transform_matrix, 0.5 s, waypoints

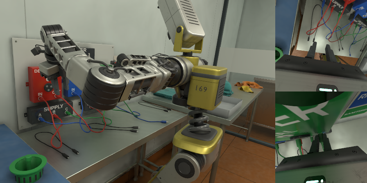R 542 -58 188, 48 -4 -88, -8 -100 0, 14. L 355 416 279, 26 -30 -92, 1 -95 31, 31. Base. Camera -264 831 460, 54 -81 -24, -82 -57 8
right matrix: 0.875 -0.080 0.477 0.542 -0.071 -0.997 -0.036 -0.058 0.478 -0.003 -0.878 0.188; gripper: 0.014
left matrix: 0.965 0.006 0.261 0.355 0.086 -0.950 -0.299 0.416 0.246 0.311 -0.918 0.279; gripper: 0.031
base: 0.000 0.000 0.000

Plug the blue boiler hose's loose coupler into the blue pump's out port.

right matrix: 0.875 -0.080 0.477 0.537 -0.071 -0.997 -0.036 -0.057 0.478 -0.002 -0.878 0.194; gripper: 0.030
